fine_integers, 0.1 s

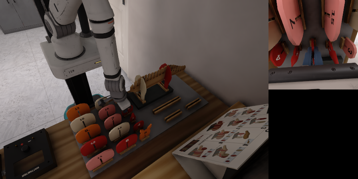R 458 111 834, 0 18 -98, -100 1 0, 5. Base. Camera 853 -107 1495, -55 38 -74, 55 84 3
45838,11103,83447,-21144,21438,1878,477,0,0,0

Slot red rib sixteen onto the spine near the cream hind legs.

45858,11121,84556,-21199,21389,1881,0,-11,0,0
